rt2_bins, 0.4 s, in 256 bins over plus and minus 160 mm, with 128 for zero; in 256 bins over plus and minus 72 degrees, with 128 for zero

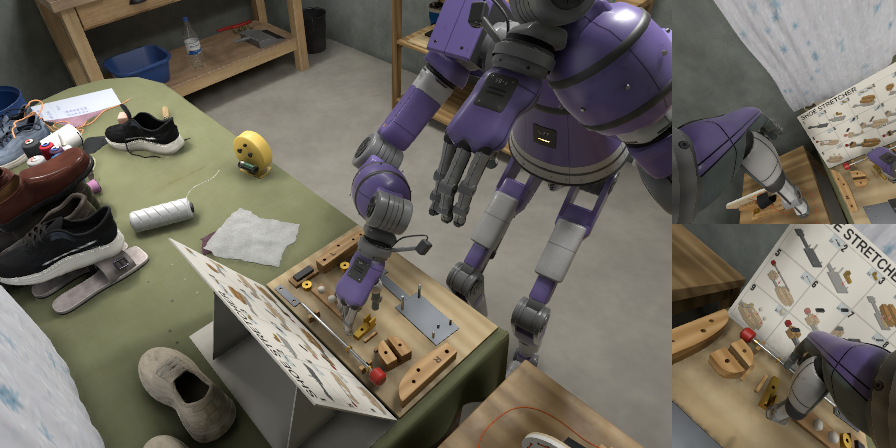R 582 -78 796, 0 0 -100, 100 -1 0, 41, tips 15 8 124, 15 85 126, 6 44 74, -10 40 66. L 567 99 1207, 0 0 -100, -100 0 0, 96, tips 15 12 123, 21 -106 124, 4 -106 125, -13 -107 122. Base. Camera 1008 325 1595, -50 -53 -68, -67 74 -8

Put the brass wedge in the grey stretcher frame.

0 128 128 107 128 128 128 167 128 126 128 128 125 128 128 128 129 128 128 128 128 128 128 128 128 128 0 128 128 128 128 128 128 128 128 128 128 128 128 128 128 128
